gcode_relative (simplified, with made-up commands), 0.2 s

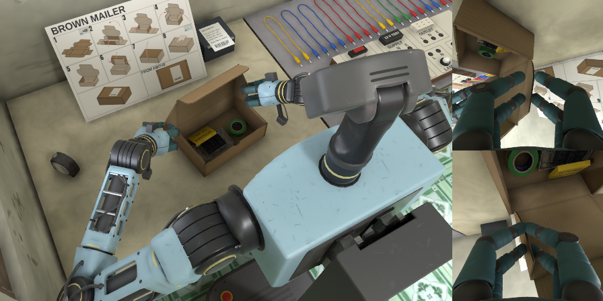R 480 -104 157, 71 33 -63, -20 94 26, 0, tips 18 -7 129, 19 3 127, -19 6 129, -19 -7 129. L 462 157 160, 52 -54 -66, 68 73 -7, 12, tips 18 17 130, 19 -11 129, -19 -11 129, -19 12 129. Base. Camera -136 338 1098, 43 -27 -86, -48 -88 3

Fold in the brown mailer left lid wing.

T1 G91 G1 X2.0 Y0.5 Z2.5 A-0.3 B1.2 C0.0 S0.0
T1 M100 (ring) 0.0 0.0 1.2
T2 G91 G1 X3.4 Y2.0 Z0.7 A1.0 B0.1 C-4.3 S28.0
T2 M100 (thumb) 0.0 5.0 0.9
T2 M100 (index) 0.0 -9.4 1.6
T2 M100 (middle) 0.0 -9.3 1.7
T2 M100 (ring) 0.0 8.8 1.6
